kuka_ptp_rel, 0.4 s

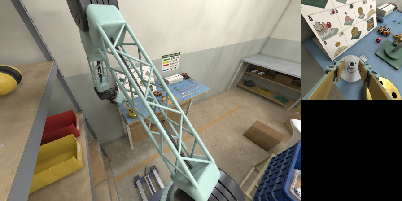R joints -12 46 112 -88 36 -35, 867 -20 73, 40 -52 -76, -79 -61 0, 50. Torso joints 165. Base. Camera 54 168 745, 67 -37 -64, -49 -87 0

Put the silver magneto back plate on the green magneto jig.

PTP_REL {A1 0.54, A2 1.05, A3 -0.40, A4 -1.38, A5 -0.22, A6 1.09}
